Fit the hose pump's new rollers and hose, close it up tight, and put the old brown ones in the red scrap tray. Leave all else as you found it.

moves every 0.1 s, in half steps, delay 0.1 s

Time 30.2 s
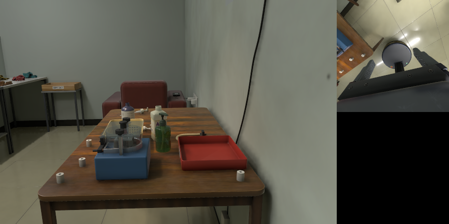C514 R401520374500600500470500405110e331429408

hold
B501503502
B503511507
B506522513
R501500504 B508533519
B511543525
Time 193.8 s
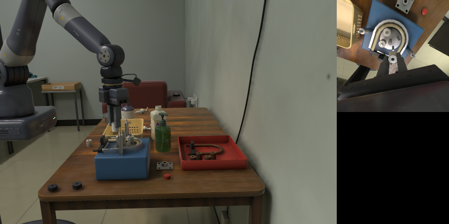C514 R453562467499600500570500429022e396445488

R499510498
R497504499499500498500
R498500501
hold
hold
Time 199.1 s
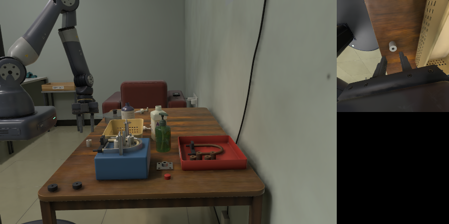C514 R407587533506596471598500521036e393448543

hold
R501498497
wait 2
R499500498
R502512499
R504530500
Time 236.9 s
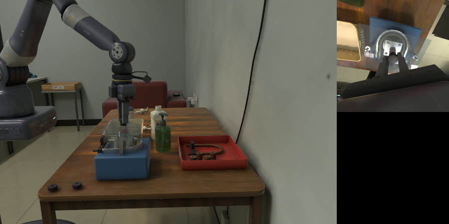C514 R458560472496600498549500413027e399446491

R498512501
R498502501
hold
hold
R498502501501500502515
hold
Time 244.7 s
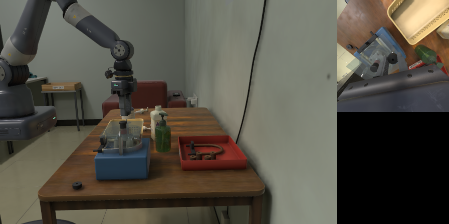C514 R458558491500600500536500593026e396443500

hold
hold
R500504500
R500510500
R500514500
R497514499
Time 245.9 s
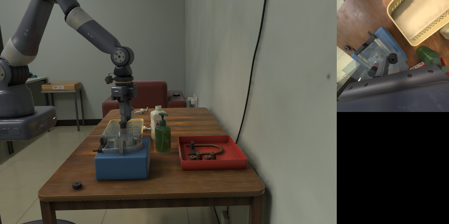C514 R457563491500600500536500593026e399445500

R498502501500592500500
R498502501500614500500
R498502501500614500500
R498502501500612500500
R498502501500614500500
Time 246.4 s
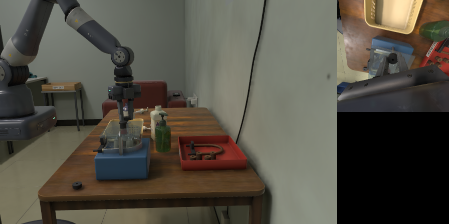C514 R458563491500600500590500544026e399445500

R498502501500614500500
R498502501500614500500
R498502501500616500500
R498502501500616500500
R498502501500614500500
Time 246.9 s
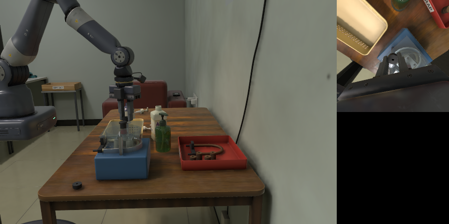C514 R458563491500600500583500444026e399445500

R498502501500612500500
R500502500500614500500
R498502501500614500500
R498502501500612500500
R498502501500614500500
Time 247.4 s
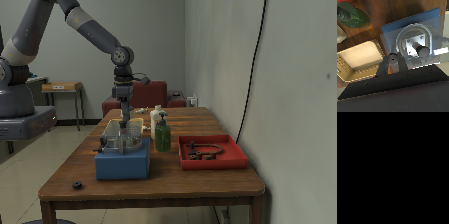C514 R458563491500600500492500400026e399445500

R498502501500616500500
R498502501500614500500
R498502501500614500500
R498502501500614500500
R498502501500614500500
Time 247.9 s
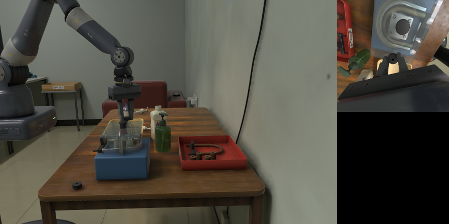C514 R458563491500600500410500457026e399445500

R498502501500614500500
R498502501500614500500
R498502501500614500500
R498502501500614500500
R498502501500614500500
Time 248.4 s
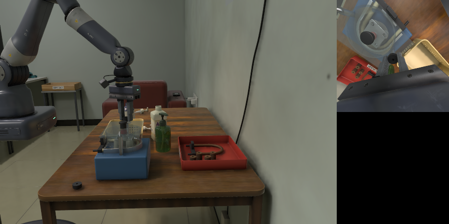C514 R458563491500600500418500557026e399445500

R498502501500614500500
R498502501500606500500
R498502501500566500500
R498502501500524500500
hold
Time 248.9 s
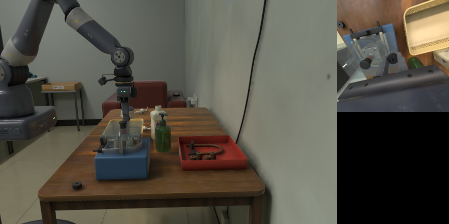C514 R457563491500600500494500600026e399445500

hold
R498502501500500500512
hold
hold
R499500498
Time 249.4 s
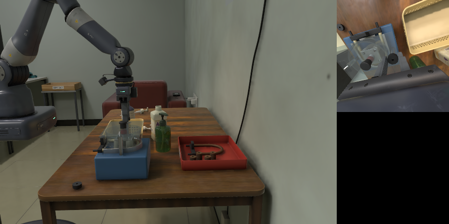C514 R457564491500600500496500600035e399445500

R499498498500494500500
R499498498500454500500
R500498500502410499500
R500498500502390499500
R499498498500388500500
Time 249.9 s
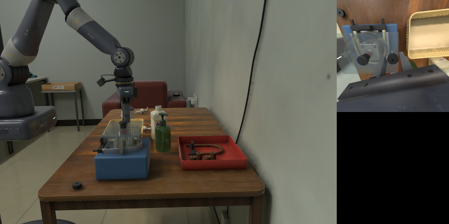C514 R458564491500600500463500593038e399445500

R497498499500386500500
R498498501500388500500
R498498501500386500500
R498498501500386500500
R499498498500388500500
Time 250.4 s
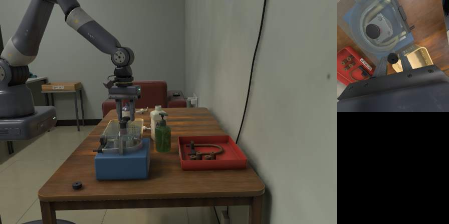C514 R458563491500600500400500503038e399445500

R499498498500388500500
R497500499500386500500
R498500501500384500500
R500498500500386500500
R499498498500388500500
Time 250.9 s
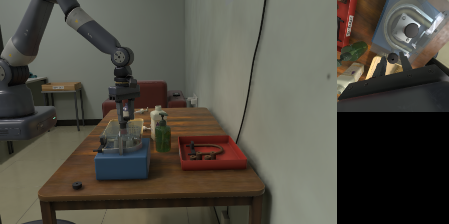C514 R458563491500600500439500420038e399445500

R497498499500388500500
R497500499500388500500
R498500501500386500500
R500500500500386500500
R499498498500386500500
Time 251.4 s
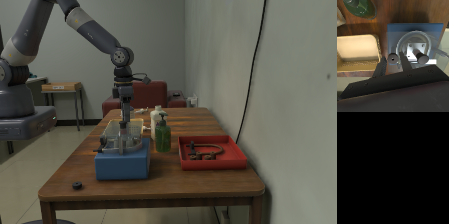C514 R458563491500600500549500413038e399445500

R497498499500388500500
R497498499500386500500
R498498501500386500500
R500498500500386500500
R500500500500386500500
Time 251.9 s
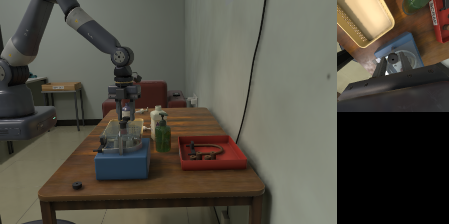C514 R458563491500600500599500489038e399445500

R497500499500386500500
R497498499500394500500
R499498498500434500500
R499498498499476498500
hold
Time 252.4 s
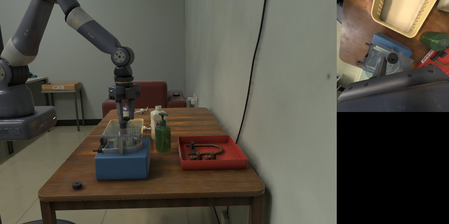C514 R458563491500600500569500573038e399445500

hold
R498500501500502500462
hold
hold
hold
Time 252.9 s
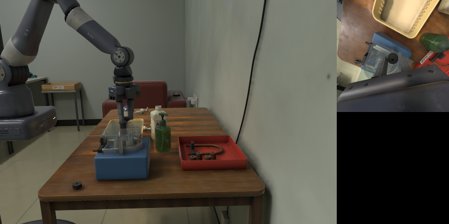C514 R458563491500600500568500573027e399445500

hold
hold
R500498500500508500500
R500498500500546500500
R500500500502588499500
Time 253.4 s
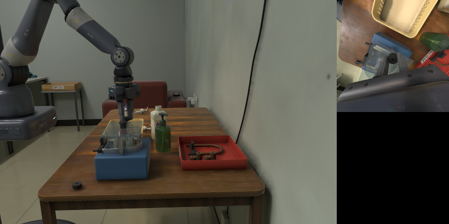C514 R458563491500600500573500568026e399445500

R500500500502610499500
R499500498500614500500
R499500498500614500500
R499500498502612499500
R497500499500612500500
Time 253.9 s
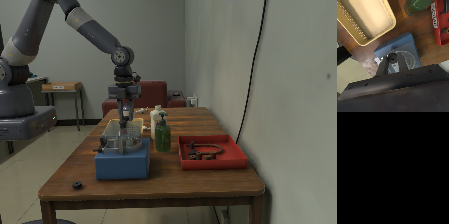C514 R458563491500600500597500475026e399445500

R497500499500614500500
R497500499500614500500
R497500499500614500500
R497500499500614500500
R497500499500614500500
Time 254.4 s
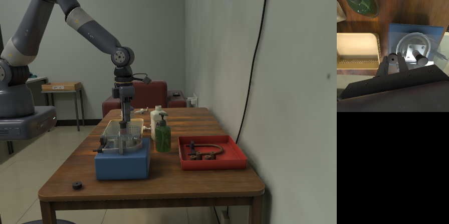C514 R458563491500600500525500403026e399445500

R498500501500614500500
R498500501500614500500
R498500501500614500500
R498500501500614500500
R498500501500612500500
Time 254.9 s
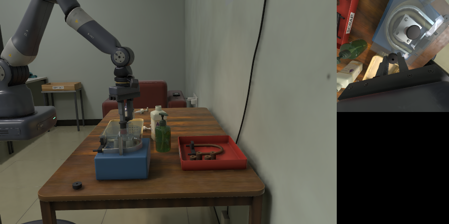C514 R458563491500600500422500438026e399445500

R498500501500616500500
R498500501500616500500
R498500501500614500500
R498500501500612500500
R498500501500614500500
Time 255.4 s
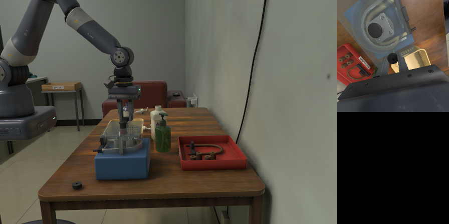C514 R458563491500600500404500528026e399445500

R498500501500614500500
R498500501500614500500
R498500501500612500500
R500500500500606500500
R500500500500566500500
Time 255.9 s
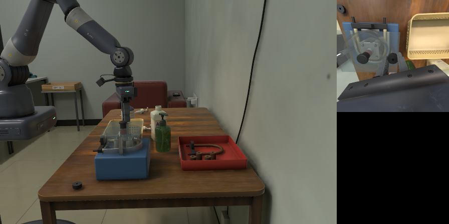C514 R458563491500600500477500597026e399445500

R500500500500526500500
hold
hold
R500500500500500500512
hold
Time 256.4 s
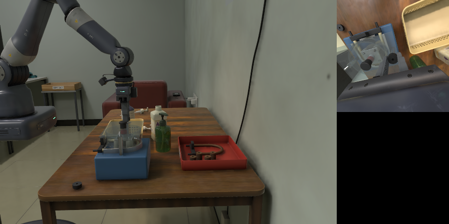C514 R458563491500600500497500600026e399445500

hold
hold
R497498499500492500500
R497498499500452500500
R497498499500412500500
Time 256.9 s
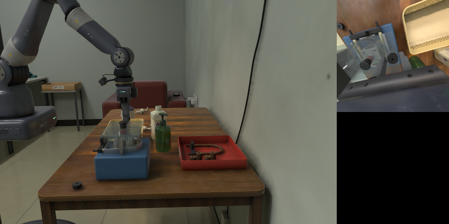C514 R458564491500600500491500600038e399445500

R500498500500390500500
R500498500500386500500
R497500499500388500500
R497500499500388500500
R497498499500386500500
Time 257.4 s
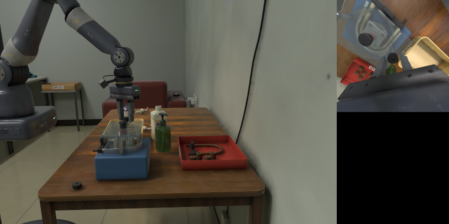C514 R458564491500600500411500545038e399445500

R500498500500388500500
R500500500500384500500
R497500499500386500500
R497498499500386500500
R499498498500388500500
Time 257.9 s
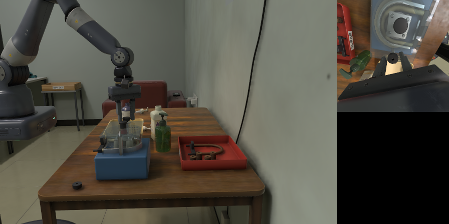C514 R458563491500600500423500436038e399445500

R500500500500386500500
R498500501500388500500
R498498501500386500500
R497498499500386500500
R499498498500386500500
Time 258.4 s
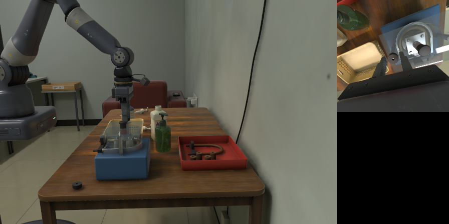C514 R458563491500600500508500400038e399445500

R499498498500388500500
R499500498500386500500
R497500499500388500500
R498498501500386500500
R498498501500386500500
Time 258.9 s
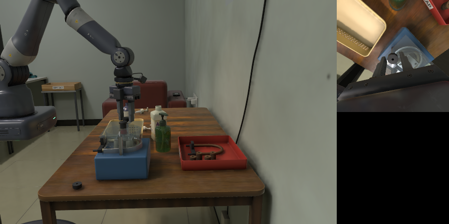C514 R458564491500600500590500457038e399445500

R500498500499386498500
R499500498499386498500
R497500499500388500500
R497500499500394500500
R500498500500432500500
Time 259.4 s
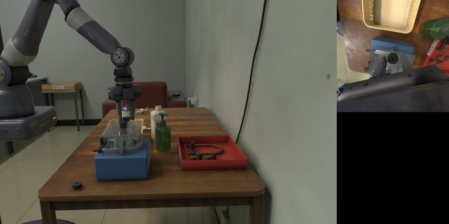C514 R458564491500600500581500558038e399445500

R500498500500476500500
hold
R497498499
R497498499500500500462
hold
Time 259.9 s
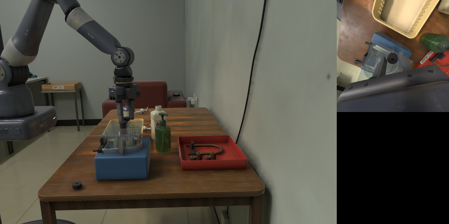C514 R458563491500600500568500573033e399445500

hold
hold
R498500501500508500500
R498500501500548500500
R500500500500590500500
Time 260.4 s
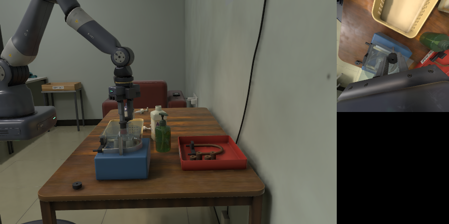C514 R458563491500600500578500562026e399445500

R500500500500610500500
R500500500500612500500
R498500501500614500500
R498500501500612500500
R498500501500614500500
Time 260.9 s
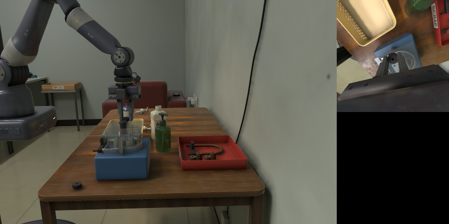C514 R458563491500600500597500474026e399445500

R498500501500612500500
R498500501500612500500
R498500501500616500500
R498500501500614500500
R498500501500612500500
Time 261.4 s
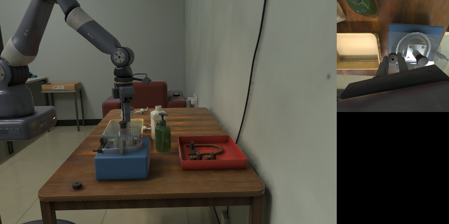C514 R458563491500600500524500403026e399445500

R498500501500612500500
R498500501500614500500
R498500501500616500500
R498500501500614500500
R498500501500612500500
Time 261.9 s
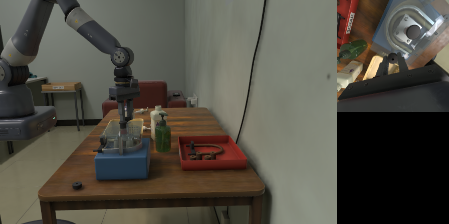C514 R458563491500600500427500431026e399445500

R498500501500612500500
R498500501500614500500
R498500501500614500500
R498500501500612500500
R498500501500614500500
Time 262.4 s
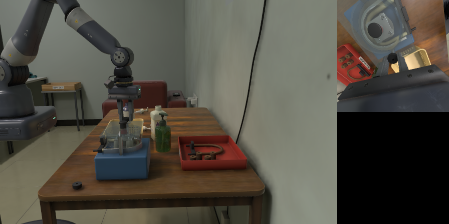C514 R458564491500600500404500529026e399445500

R498500501500612500500
R498500501500612500500
R498500501500612500500
R498500501500606500500
R498500501500568500500
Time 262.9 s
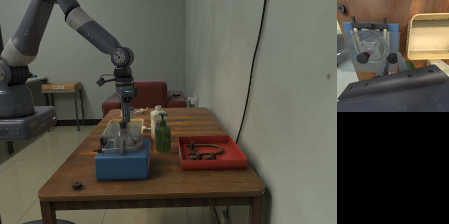C514 R458564491500600500477500597026e399445500

R498500501500524500500
hold
hold
R498500501500498500512
hold
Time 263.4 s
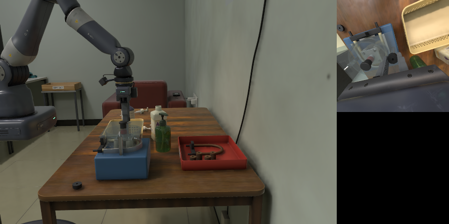C514 R458564491500600500497500600026e399445500

hold
hold
R499498498500492500500
R499498498500454500500
R499500498500412500500
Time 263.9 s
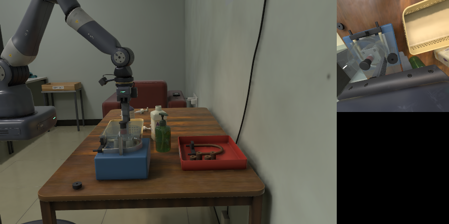C514 R458564491500600500490500600038e399445500

R499500498500390500500
R498498501500388500500
R498498501502386499500
R497498499500386500500
R499500498500386500500
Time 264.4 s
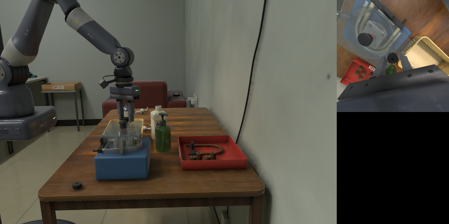C514 R458564491500600500411500545038e399445500

R500498500500386500500
R499498498500386500500
R497498499500386500500
R497500499500386500500
R498500501500386500500
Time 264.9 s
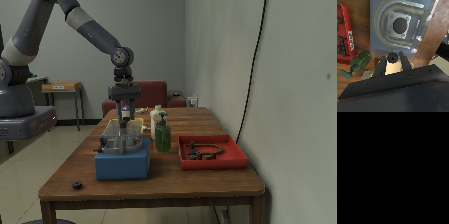C514 R458564491500600500417500444038e399445500

R500500500500386500500
R500498500500386500500
R497498499500386500500
R497498499500386500500
R499500498500386500500
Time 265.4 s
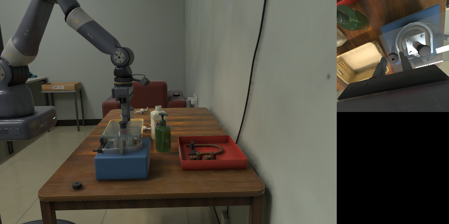C514 R458564491500600500519500402038e399445500

R499500498500386500500
R498498501500388500500
R498498501500388500500
R500498500500386500500
R499500498500386500500
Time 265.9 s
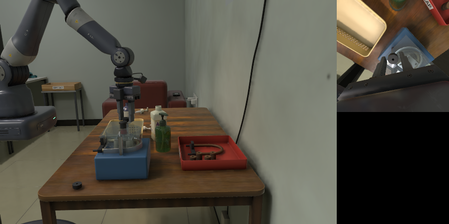C514 R458564491500600500591500458038e399445500

R497500499499386498500
R497498499499386498500
R498498501500386500500
R500498500500394500500
R499500498500434500500
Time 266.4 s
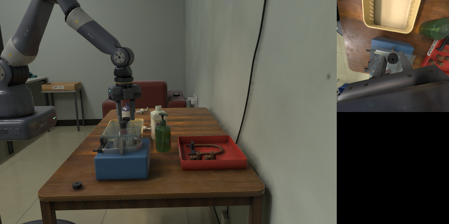C514 R458564491500600500576500565038e399445500

R497498499500476500500
hold
hold
R499500498500500500462
hold
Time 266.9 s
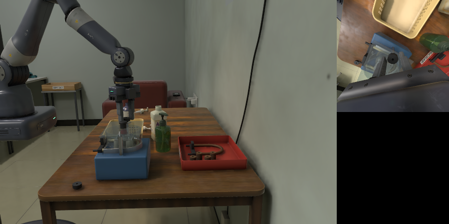C514 R458564491500600500568500573037e399445500

hold
hold
R498498501500508500500
R498498501500548500500
R498498501500590500500
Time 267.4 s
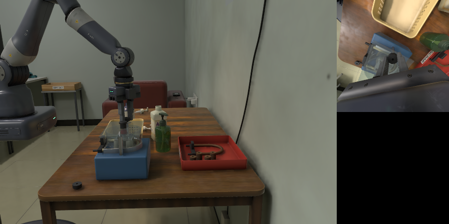C514 R458564491500600500573500569026e399445500

R498498501500610500500
R498498501500612500500
R498498501500614500500
R498498501500614500500
R498498501500614500500
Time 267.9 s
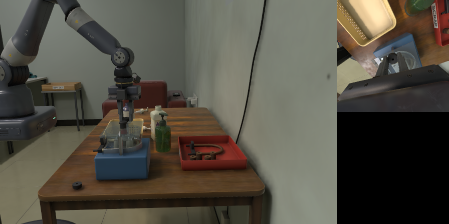C514 R458564491500600500596500474026e399445500

R498498501500612500500
R498498501500612500500
R498498501500614500500
R498498501500616500500
R498498501500612500500
